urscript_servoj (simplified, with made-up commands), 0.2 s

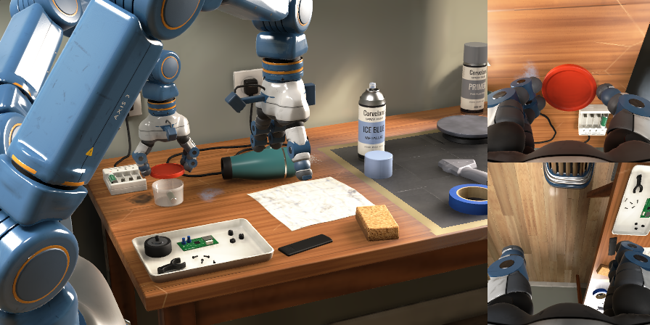R joints -28 33 5 90 -21 70 -48, 447 20 295, 0 0 -100, 0 100 0, 115, tips 0 -72 116, 15 70 117, -15 70 117. L joints 56 37 18 80 -31 53 -26, 397 567 99, 1 0 -100, -100 -2 -1, 70, tips 0 48 116, 15 -44 117, -15 -45 117. Torso joints 134. Camera 5 -1050 712, 31 88 -35, 94 -34 -3
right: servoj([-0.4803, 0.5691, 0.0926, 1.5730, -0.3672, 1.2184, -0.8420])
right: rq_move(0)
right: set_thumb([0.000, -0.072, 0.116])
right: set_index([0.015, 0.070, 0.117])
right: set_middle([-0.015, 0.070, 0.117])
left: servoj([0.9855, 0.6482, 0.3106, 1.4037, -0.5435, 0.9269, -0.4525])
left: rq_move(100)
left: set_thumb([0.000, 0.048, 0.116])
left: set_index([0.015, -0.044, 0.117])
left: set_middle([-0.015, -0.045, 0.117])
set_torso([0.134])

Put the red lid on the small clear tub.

left: servoj([0.9874, 0.7089, 0.3124, 1.2596, -0.5323, 0.9963, -0.5094])
left: rq_move(133)
left: set_thumb([0.000, 0.043, 0.116])
left: set_index([0.015, -0.040, 0.117])
left: set_middle([-0.015, -0.040, 0.117])
